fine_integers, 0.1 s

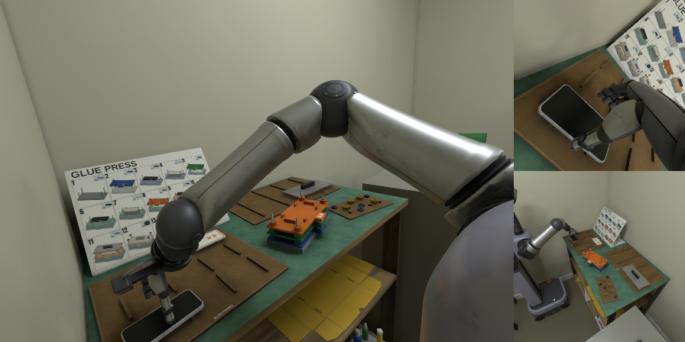R 486 143 53, -1 9 -100, 99 11 0, 75, tips 13 -4 105, 18 83 105, 4 83 105, -11 84 102. Base. Camera 85 196 366, 77 -59 -24, -62 -78 -10
48597,14280,5346,-20453,-22920,-907,7465,1262,-420,10477,1782,8286,10518,367,8323,10508,-1058,8411,10206,0,0,0

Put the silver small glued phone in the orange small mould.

48500,14397,3617,-20535,-22838,-895,7451,1280,-426,10476,1776,8291,10515,368,8328,10503,-1063,8392,10210,0,1,0
